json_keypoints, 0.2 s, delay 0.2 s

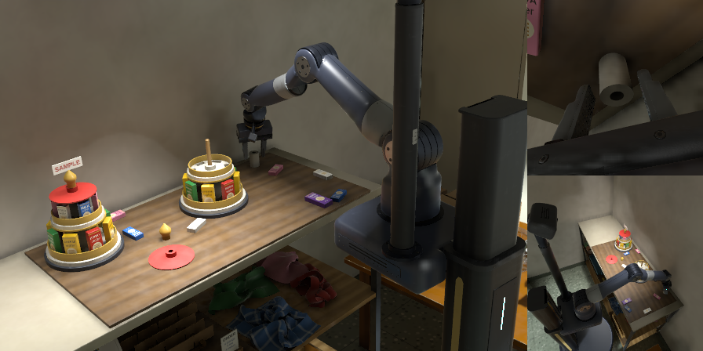R 753 6 53, 29 -11 -95, 37 93 1, 48. Base. Camera -925 1080 890, 76 -50 -42, -57 -82 -6
{"arm": {"points": [718.2, 18.8, 166.9, 740.0, -25.9, 52.6, 765.5, 37.1, 52.9]}, "base": [0.0, 0.0, 0.000]}

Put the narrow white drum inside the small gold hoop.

{"arm": {"points": [719.3, 19.4, 166.9, 744.6, -16.6, 52.6, 762.8, 28.6, 52.8]}, "base": [0.0, -0.2, 0.000]}
